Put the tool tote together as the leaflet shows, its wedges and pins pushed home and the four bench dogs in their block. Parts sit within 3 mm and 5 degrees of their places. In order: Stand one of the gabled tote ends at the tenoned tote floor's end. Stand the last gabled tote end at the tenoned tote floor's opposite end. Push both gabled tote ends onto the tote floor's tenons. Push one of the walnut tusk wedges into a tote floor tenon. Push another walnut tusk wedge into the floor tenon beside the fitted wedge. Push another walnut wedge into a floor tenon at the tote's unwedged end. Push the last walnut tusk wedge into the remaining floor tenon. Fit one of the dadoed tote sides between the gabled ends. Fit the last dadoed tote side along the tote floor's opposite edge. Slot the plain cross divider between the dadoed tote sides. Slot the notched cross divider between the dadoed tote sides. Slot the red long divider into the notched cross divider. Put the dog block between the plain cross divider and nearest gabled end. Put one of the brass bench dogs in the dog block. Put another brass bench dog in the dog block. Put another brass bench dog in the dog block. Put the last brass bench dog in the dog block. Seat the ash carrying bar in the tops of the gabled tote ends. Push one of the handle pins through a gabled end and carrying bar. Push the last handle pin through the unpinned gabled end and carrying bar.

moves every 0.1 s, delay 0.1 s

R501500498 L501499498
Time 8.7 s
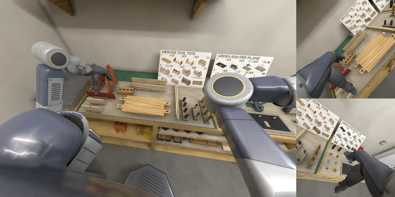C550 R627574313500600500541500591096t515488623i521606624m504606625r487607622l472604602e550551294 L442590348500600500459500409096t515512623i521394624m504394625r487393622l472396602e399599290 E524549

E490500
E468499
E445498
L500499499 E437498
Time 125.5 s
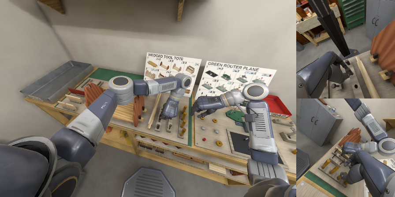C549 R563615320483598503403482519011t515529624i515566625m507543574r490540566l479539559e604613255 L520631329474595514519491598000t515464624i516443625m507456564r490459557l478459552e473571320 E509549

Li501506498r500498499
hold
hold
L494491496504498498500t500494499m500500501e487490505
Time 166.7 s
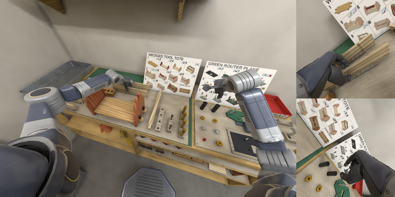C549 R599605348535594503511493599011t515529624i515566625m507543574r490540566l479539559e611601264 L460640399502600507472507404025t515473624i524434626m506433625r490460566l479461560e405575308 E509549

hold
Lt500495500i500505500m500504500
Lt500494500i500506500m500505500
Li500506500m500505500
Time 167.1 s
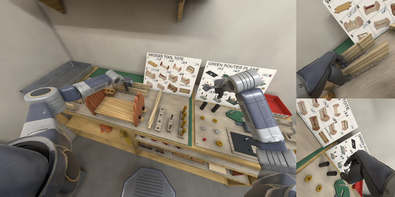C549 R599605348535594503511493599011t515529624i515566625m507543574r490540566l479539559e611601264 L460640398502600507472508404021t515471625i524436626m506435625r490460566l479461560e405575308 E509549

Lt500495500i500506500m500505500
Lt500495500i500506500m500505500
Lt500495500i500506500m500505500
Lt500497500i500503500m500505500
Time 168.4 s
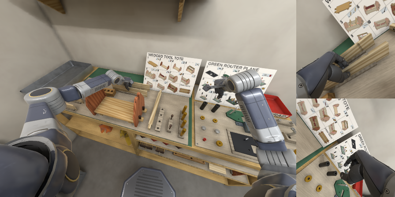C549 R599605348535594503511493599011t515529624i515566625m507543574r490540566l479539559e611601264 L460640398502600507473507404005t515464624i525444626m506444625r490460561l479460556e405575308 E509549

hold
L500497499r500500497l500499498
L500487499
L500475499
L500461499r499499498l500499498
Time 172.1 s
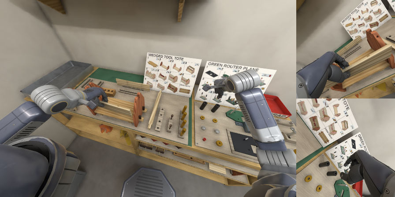C549 R600605349535594503511493599011t515529624i515566625m507543574r490540566l479539559e611601264 L441605332504599515477515404005t514464625i525445626m506444625r490457556l478458551e377578246 E509549

L502501505498495499500
L501500503
L501500500500499500500
L502500498
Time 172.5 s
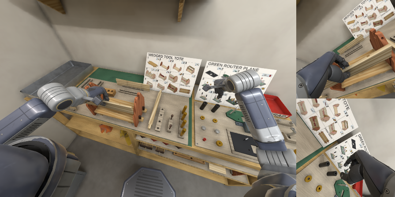C549 R600605348535594503511493599011t515529624i515566625m507543574r490540566l479539559e611601264 L442606334504599513482513402005t514464625i525445626m506444625r490457556l478458551e377577251 E509549

L504499498
L503499500500501500500
L502499501500502500500
L501499502500503500500
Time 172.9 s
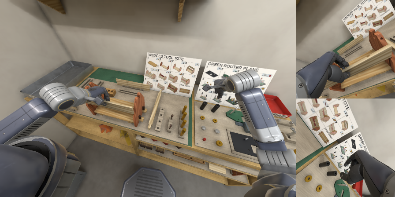C549 R600605348535594503511493599011t515529624i515566625m507543574r490540566l479539559e611601264 L443606335504599513482513403005t514464625i525445626m506444625r490457556l478458551e377577253 E509549

L501499502500503500500
hold
L500501500
L500505500499500500500
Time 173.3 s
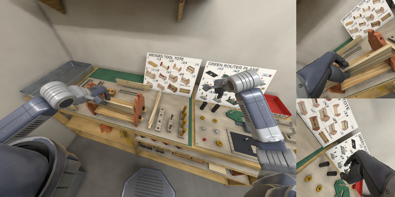C549 R600605348535594503511493599011t515529624i515566625m507543574r490540566l479539559e611601264 L443606336504599513479513403005t514464625i525445626m506444625r490457556l478458551e377577253 E509549

L500509501498500501500
L501512502495500502500
L501512502493500502500
L500507501
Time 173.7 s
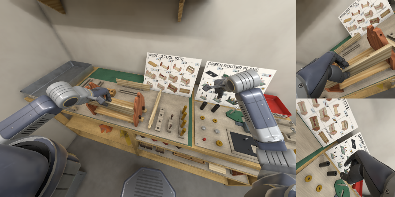C549 R600605349535594503511493599011t515529624i515566625m507543574r490540566l479539559e611601264 L443611336503600507478507403005t514464625i525445626m506444625r490457556l478458551e377578256 E509549

hold
hold
hold
hold
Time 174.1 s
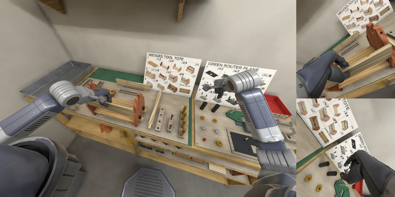C549 R600605348535594503511493599011t515529624i515566625m507543574r490540566l479539559e611601264 L443612337502600505478505403005t514464625i525445626m506444625r490457556l478458551e377577258 E509549

L501511499e501502500
L501522499
L500525499
L501525499500500500500
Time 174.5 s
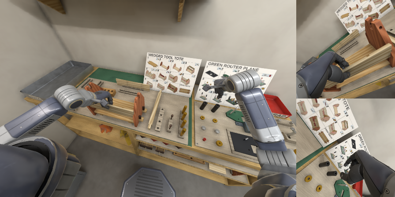C549 R600605348535594503511493599011t515529624i515566625m507543574r490540566l479539559e611601264 L443619337502600505478505402005t514464625i525445626m506444625r490457556l478458551e377579257 E509549

L500526499
L500524498500500501500
L501516498
L500508499t504481493m500507497
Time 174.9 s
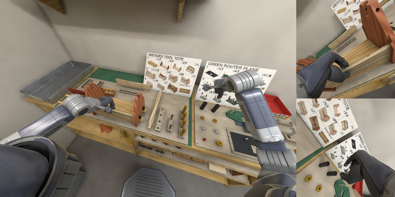C549 R600605348535594503511493599011t515529624i515566625m507543574r490540566l479539559e611601264 L443630337501600504478504402005t514464625i525445626m506444625r490457556l478458551e379586255 E509549

hold
hold
hold
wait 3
L501500498
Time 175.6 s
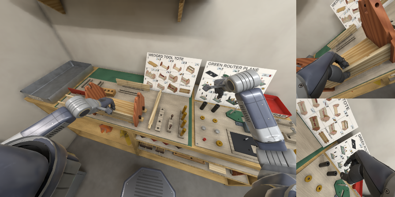C549 R600605348535594503511493599011t515529624i515566625m507543574r490540566l479539559e611601264 L443631337501600504478504402005t515464625i525445626m506443625r490457556l478458551e380588254 E509549

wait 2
Lt502486495i498508497m499506497
Lt501495499i499503499m500502499
Lt500501500i500499500m500499500
Lt500502500i500498500m500498500
Lt500503500i500497500m500497500
Lt501504500i500496500m500496500
Lt501508500i499489500m500491500r500500503l500500503
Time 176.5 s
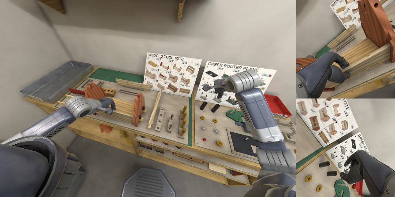C549 R600605348535594503511493599011t515529624i515566625m507543574r490540566l479539559e611601264 L443631336501600504478504402010t514467625i525442626m506441625r490457556l478458551e380588254 E509549

Lt501506500i499491500m500493500r500501504l500501503
Lr500502507l501502506
Lr500501504
Li500500499r500500504l500500503
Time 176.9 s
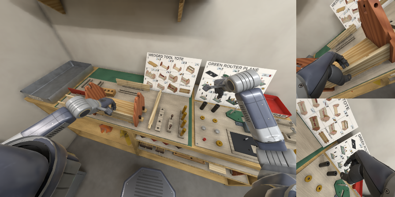C549 R600605348535594503511493599011t515529624i515566625m507543574r490540566l479539559e611601264 L443631336501600504478504402025t515473625i524433626m506433625r490459560l478460555e380588254 E509549

Lr500500502l500500502
L500498499r500500502
L500488499r500500502e497490505
L500477500r500500502l500500501
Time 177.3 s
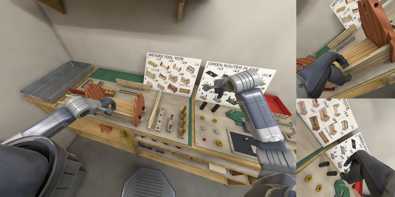C549 R600605348535594503511493599011t515529624i515566625m507543574r490540566l479539559e611601264 L443631336501600504478504402026t515474625i524433625m506433625r490459564l478460558e380588254 E509549

L502474508r500501501
L506477517502501499500l500501501
L510483531504501499500
L513487541505502499500e507495539
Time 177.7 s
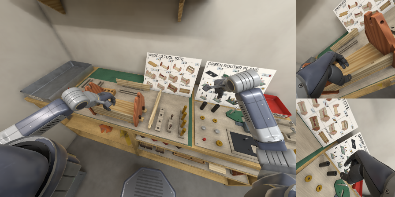C549 R600605349535594503511493599011t515529624i515566625m507543574r490540566l479539559e611601264 L444621341502600505478506403026t515474625i524433625m506433625r490460566l478461559e379582260 E509549

L514489546505502499500e510494541
L513489547505502499500e513496539
L513491546506502499500e515497536
L514493546506502499500
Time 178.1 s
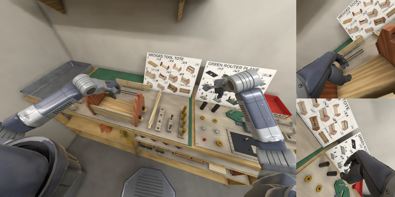C549 R600605348535594503511493599011t515529624i515566625m507543574r490540566l479539559e611601264 L450616360503599512475512404026t515474625i524433625m506433625r490460566l478461560e383580277 E509549

L514499547505501499500
L513506547504501499500
L513514545e524503531
L512519544e526502530
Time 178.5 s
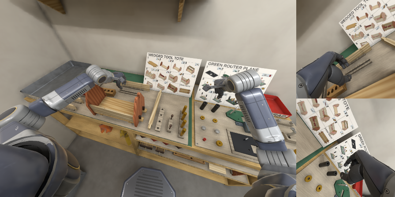C549 R600605348535594503511493599011t515529624i515566625m507543574r490540566l479539559e611601264 L456616382505598518473518405026t515474625i524433625m506433625r490460566l478461560e391580292 E509549

L512522543e529505529
L512523542e532506528
L511522541e534506526
L510520538e535504524
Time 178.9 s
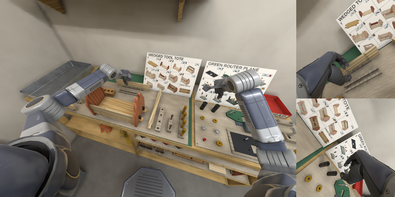C549 R599605348535594503511493599011t515529624i515566625m507543574r490540566l479539559e611601264 L462625401505598518473518406026t515474625i524433625m506433625r490460566l478461560e403581305 E509549

L508516530e530503518
L505511520e523502513
L501506509
L499501502
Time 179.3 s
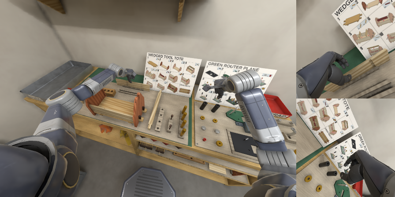C549 R599605348535594503511493599011t515529624i515566625m507543574r490540566l479539559e610601263 L466632415505598518473519406026t515474625i524433625m506433625r490460566l478461560e415582313 E509549

hold
hold
hold
hold
L499508498
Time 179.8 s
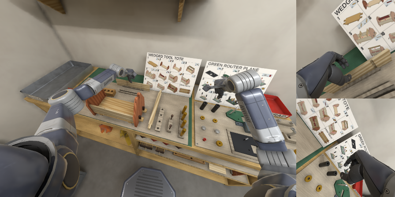C549 R599605348535594503511493599011t515529624i515566625m507543574r490540566l479539559e611601264 L466632416505598519473519406026t515474625i524433625m506433625r490460566l478461560e416583313 E509549

L499517498
L499519499
L499515499
L500508498
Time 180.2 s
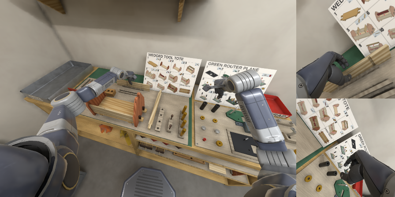C549 R599605348535594503511493599011t515529624i515566625m507543574r490540566l479539559e611601264 L465638416505598518473519406026t515474625i524433625m506433625r490460566l478461560e417586313 E509549

L500502498
hold
Lt500494500i500503501m500505500
Lt500493500i500504501
Li500505500m500505500
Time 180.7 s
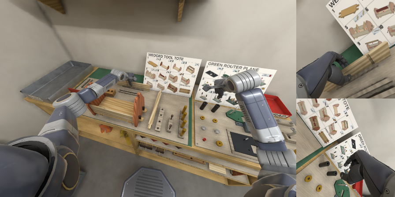C549 R599605348535594503511493599011t515529624i515566625m507543574r490540566l479539559e611601264 L465641416505598519473519406024t515473625i524433625m506434626r490460566l478461560e418587313 E509549

Lt500494500i500507500m500506500
Lt500494500i500507500m500505500
Lt500494500i500506500m500506500
Lt500499499i500507499m500501499
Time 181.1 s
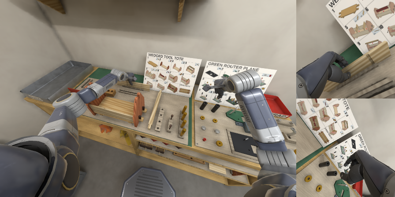C549 R599605348535594503511493599011t515529624i515566625m507543574r490540566l479539559e611601263 L465641416505598519473519406009t515465625i524441626m506441626r490460566l478461560e418587313 E509549

Lt500494498i499504499m500503499
Lt501487495i499506497m500505497r500499498l501499498
Lt502480493i498507497m499508497r500500497
Lt502480492i498509496m499508496l501499497
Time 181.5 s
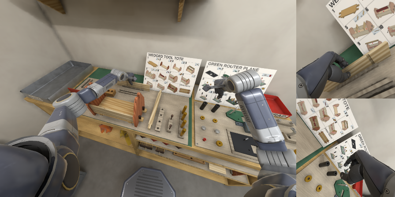C549 R599605348535594503511493599011t515529624i515566625m507543574r490540566l479539559e611601264 L465641416505598519473519406006t515465625i524443626m506443625r490460565l478461559e418587313 E509549

Lt502481493r500500497
Lr500500497l500500498
Lr500500497l500500498
Lr500500497l500500498
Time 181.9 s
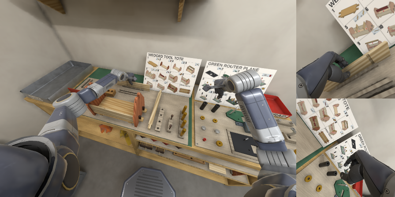C549 R599605348535594503511493599011t515529624i515566625m507543574r490540566l479539559e611601263 L465641415505598518473519406005t515463624i524443625m506443625r490460561l479460556e418587312 E509549

hold
Lr500499497l500499498
hold
L500498499
Lr499499499l500499498
hold
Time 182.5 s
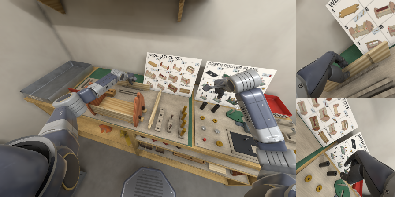C549 R599605348535594503511493599011t515529624i515566625m507543574r490540566l479539559e611601263 L465641416505598518473519406005t515463624i524443625m506443625r490459557l479459553e418587313 E509549

hold
L500487499r500499499
L500474498
L499462498e494482503
L499455498e494477504
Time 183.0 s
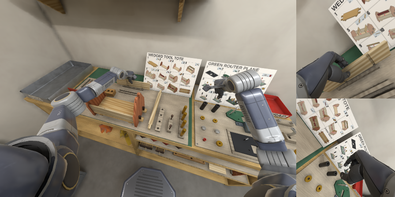C549 R599605348535594503511493599011t515529624i515566625m507543574r490540566l479539559e611601263 L465635416505598519473519406005t515463624i524443625m506443625r490458556l478458551e417585313 E509549

L500450497e495475504
L499451494e495477503
L496459486e489481498
L493470476499500500500
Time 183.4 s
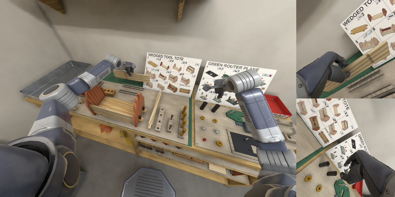C549 R599605348535594503511493599011t515529624i515566625m507543574r490540566l479539559e611601263 L465615415505598519473519406005t515463624i524443625m506443625r490458556l478458551e413574314 E509549

L489482464498501501500
L486491455497501501500
L485495452496500501500e471498476
L485497452496500501500e473497475
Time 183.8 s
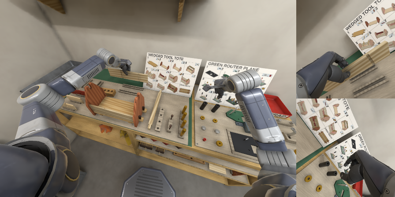C549 R599605348535594503511493599011t515529624i515566625m507543574r490540566l479539559e611601263 L461606400504599517472517405005t515463624i524443625m506443625r490458556l478458551e402572306 E509549

L486498453496501501500e475501473
L487498457e479500475
L490498466497501500500
L493498476
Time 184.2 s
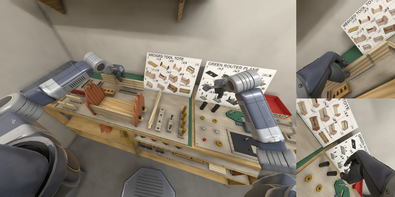C549 R600605348535594503511493599011t515529624i515566625m507543574r490540566l479539559e611601264 L455605381503599513472513405005t515463624i524443625m506443625r490458556l478458551e390571294 E509549

L497498488
hold
hold
hold
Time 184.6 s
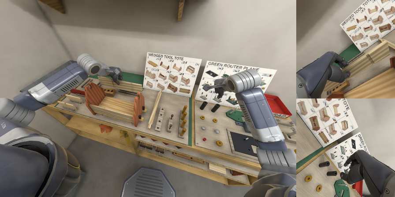C549 R600605348535594503511493599011t515529624i515566625m507543574r490540566l479539559e611601264 L453604375503599511471511405005t515463624i524443625m506443625r490458556l478458551e388571290 E509549

L500499498
hold
L500500497499500501500
L499501495498501501500
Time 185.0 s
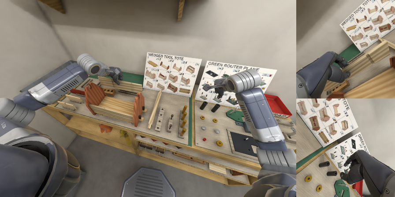C549 R600605348535594503511493599011t515529624i515566625m507543574r490540566l479539559e611601264 L453604374503599510471511405005t515463624i524443625m506443625r490458556l478458551e388571290 E509549

L499501494497502501500
L499502493497502502500
L499501494498501502500
L500501495
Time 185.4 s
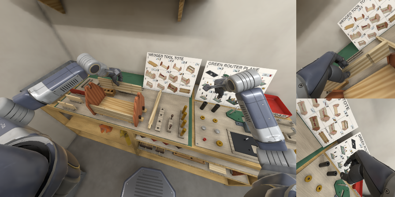C549 R600605348535594503511493599011t515529624i515566625m507543574r490540566l479539559e611601264 L453606372501600506469506405005t515463624i524443625m506443625r490458556l478458551e388570290 E509549

L501500497
L503500498
L503499497
L501499496500499500500
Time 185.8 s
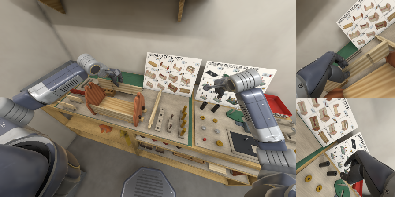C549 R600605348535594503511493599011t515529624i515566625m507543574r490540566l479539559e611601264 L453606371501600505469505405005t515463624i524443625m506443625r490458556l478458551e388570290 E509549

L499498496500498500500
L499499496500497500500
L499499496
L499500497
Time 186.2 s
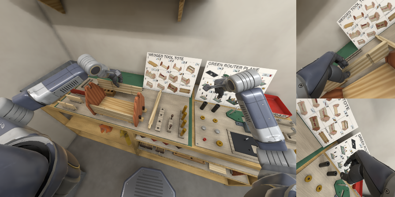C549 R600605348535594503511493599011t515529624i515566625m507543574r490540566l479539559e611601264 L453606370500600505471505404005t515463624i524443625m506443625r490458556l478458551e387570290 E509549

L499502498
L499507498501500499500
L499511497504500499500e497508493
L499513495507500498500
